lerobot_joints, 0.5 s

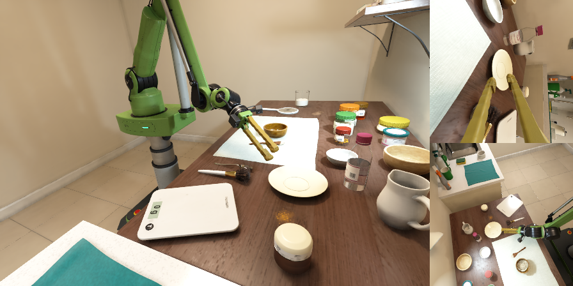R joints -74 42 162 -29 34 123, 331 738 65, 49 72 -50, 27 42 87, 26. Torso joints 182. Camera 900 858 357, -81 -43 -40, -43 90 -10
{"j1.pos": -73.7, "j2.pos": 41.8, "j3.pos": 161.6, "j4.pos": -29.2, "j5.pos": 34.1, "j6.pos": 122.6, "grip.pos": 27, "t1.pos": 182.0}

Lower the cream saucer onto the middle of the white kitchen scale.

{"j1.pos": -72.9, "j2.pos": 46.8, "j3.pos": 162.6, "j4.pos": -28.1, "j5.pos": 33.8, "j6.pos": 121.3, "grip.pos": 27, "t1.pos": 182.0}
